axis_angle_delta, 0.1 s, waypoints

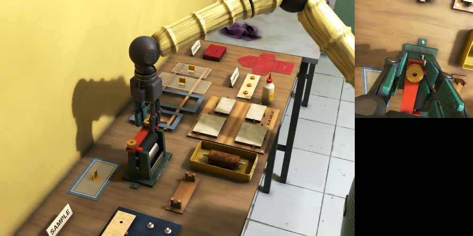R 801 -58 138, 0 1 -100, -99 12 0, 36. Camera 310 946 931, 30 -76 -58, -93 -37 0

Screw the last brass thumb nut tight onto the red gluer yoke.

position: -0.1 0.1 -0.1; rotation: 0.07 -0.46 -0.88 0.6
